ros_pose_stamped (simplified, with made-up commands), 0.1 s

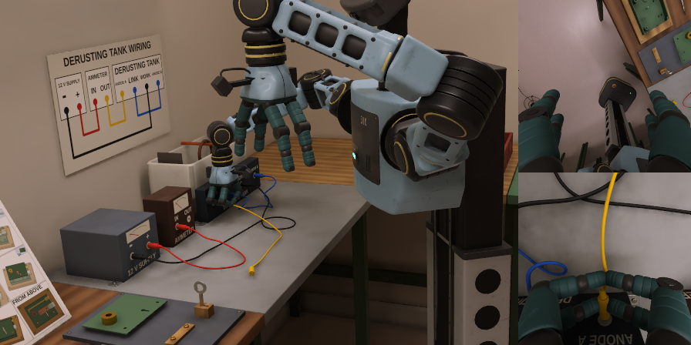R 378 -514 33, 0 0 -100, 58 82 0, 0, tips 19 -4 107, 19 6 107, -19 9 106, -19 -12 108. L 361 360 408, 0 0 -100, 43 -90 0, 112, tips 19 66 131, 19 -66 131, -19 -66 131, -19 66 131. Base. Camera 506 1360 664, -12 -96 -27, -99 14 -7
right_pose: {position: {x: 0.3776, y: -0.5138, z: 0.0333}, orientation: {x: 0.302, y: 0.953, z: -0.001, w: 0.001}}
right_gripper: {position: 0.0000}
right_thumb: {thumb_x: 0.0186, thumb_y: -0.0041, thumb_z: 0.1069}
right_index: {index_x: 0.0186, index_y: 0.0056, index_z: 0.1075}
right_middle: {middle_x: -0.0186, middle_y: 0.0088, middle_z: 0.1065}
right_ring: {ring_x: -0.0186, ring_y: -0.0120, ring_z: 0.1082}
left_pose: {position: {x: 0.3605, y: 0.3598, z: 0.4083}, orientation: {x: -0.976, y: -0.219, z: 0.000, w: 0.001}}
left_gripper: {position: 0.1117}
left_thumb: {thumb_x: 0.0186, thumb_y: 0.0661, thumb_z: 0.1310}
left_index: {index_x: 0.0186, index_y: -0.0661, index_z: 0.1310}
left_middle: {middle_x: -0.0186, middle_y: -0.0661, middle_z: 0.1310}
left_ring: {ring_x: -0.0186, ring_y: 0.0661, ring_z: 0.1310}
base: {forward: 0.0000, left: 0.0000, turn_left: 0.000}

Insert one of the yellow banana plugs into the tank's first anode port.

right_pose: {position: {x: 0.3854, y: -0.5176, z: 0.0343}, orientation: {x: 0.300, y: 0.954, z: 0.000, w: -0.001}}
right_thumb: {thumb_x: 0.0186, thumb_y: 0.0119, thumb_z: 0.0892}
right_index: {index_x: 0.0186, index_y: -0.0172, index_z: 0.0773}
right_middle: {middle_x: -0.0186, middle_y: -0.0136, middle_z: 0.0800}
right_ring: {ring_x: -0.0186, ring_y: 0.0139, ring_z: 0.0772}
left_pose: {position: {x: 0.3610, y: 0.3597, z: 0.4082}, orientation: {x: -0.976, y: -0.219, z: 0.001, w: 0.002}}
base: {forward: -0.0001, left: 0.0000, turn_left: 0.000}
